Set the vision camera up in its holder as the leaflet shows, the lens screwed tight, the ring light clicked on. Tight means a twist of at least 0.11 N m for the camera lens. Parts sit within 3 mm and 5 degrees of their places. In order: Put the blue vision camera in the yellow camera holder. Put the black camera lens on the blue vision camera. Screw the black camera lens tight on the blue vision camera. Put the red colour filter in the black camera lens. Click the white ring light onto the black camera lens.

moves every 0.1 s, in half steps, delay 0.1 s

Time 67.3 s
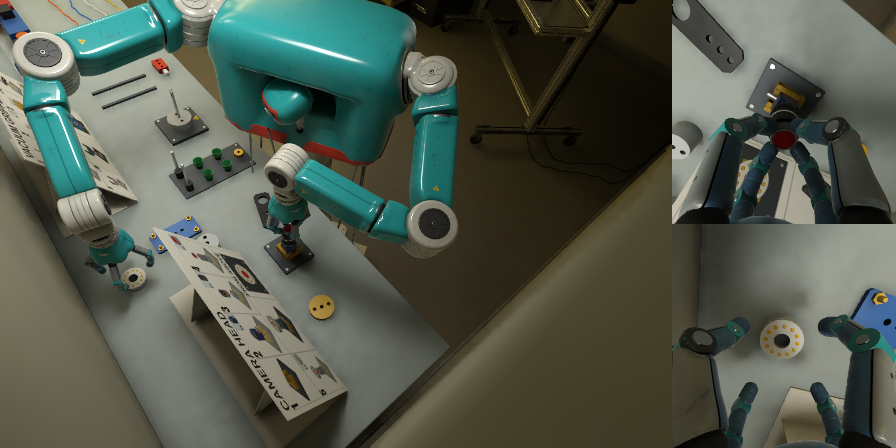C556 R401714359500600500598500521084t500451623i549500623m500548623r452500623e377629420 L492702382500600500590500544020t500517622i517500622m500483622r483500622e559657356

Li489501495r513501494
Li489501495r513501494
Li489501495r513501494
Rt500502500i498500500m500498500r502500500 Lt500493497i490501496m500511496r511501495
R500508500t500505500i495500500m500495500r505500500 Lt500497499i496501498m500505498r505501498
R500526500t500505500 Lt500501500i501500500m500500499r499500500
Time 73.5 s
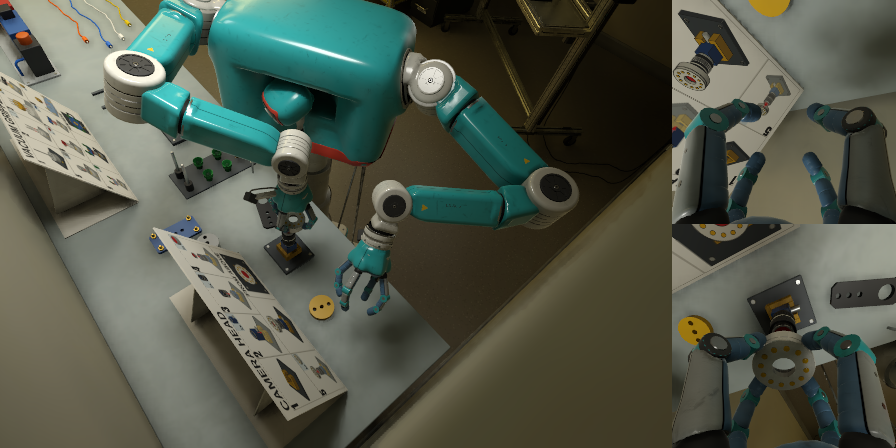C556 R493695383500600500548500588048t500470622i530500622m500531623r468500622e425620397 L529688332478577441559559555060t500537623i536500622m500464623r464500623e613645369

R492506499
R492506499
R494512498
R496516498
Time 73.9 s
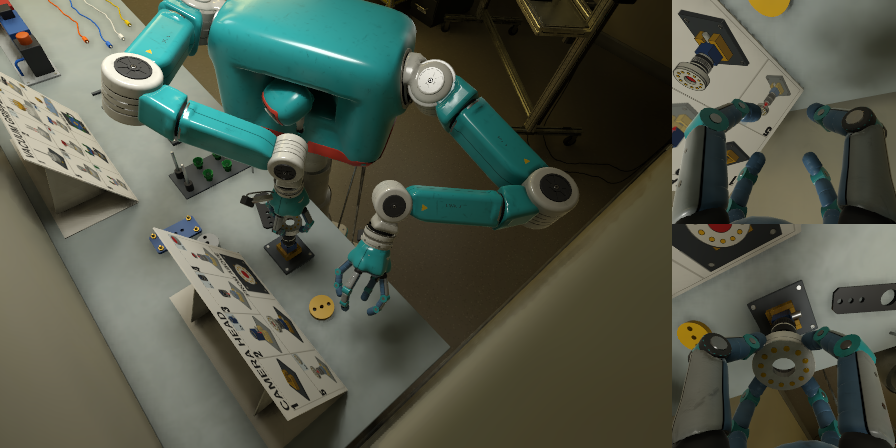C556 R491697382500600500548500588048t500470622i530500622m500531623r468500622e424621397 L529688332478577441559559555060t500537623i536500622m500464623r464500623e613645369

R498516500
R500514502
R500514502
R500512502
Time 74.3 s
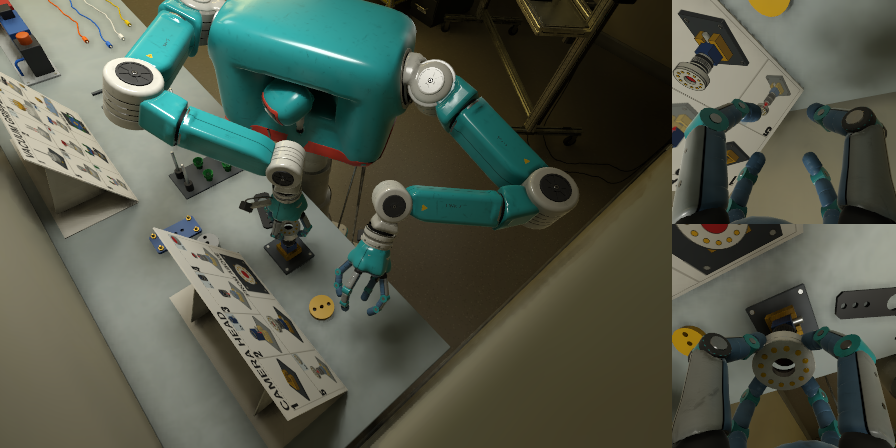C556 R491701382500600500548500588048t500470622i530500622m500531623r468500622e424624397 L529688332478577441559559555060t500537623i536500622m500464623r464500623e613645369

R500510502
R500512502
R500514502
R500516502
